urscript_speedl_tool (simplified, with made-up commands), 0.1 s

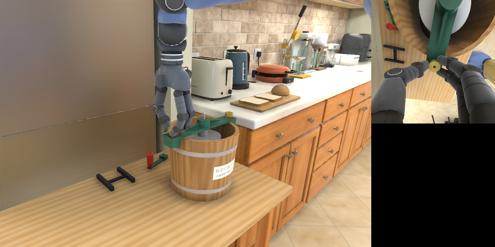R -35 270 726, 0 100 -1, 77 0 -64, 15, tips 0 -20 177, 15 17 178, -15 18 178. Base. Camera 513, 1 34 94, 100 -2 0

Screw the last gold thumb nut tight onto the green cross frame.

speedl(in_tool([0.004, -0.002, 0.001, 0.00, 0.02, 1.76]), a=5)
rq_move(254)
set_thumb([0.000, 0.000, 0.000])
set_index([0.000, 0.000, 0.000])
set_middle([0.000, 0.000, 0.000])
set_base([0.000, 0.000, 0.00])
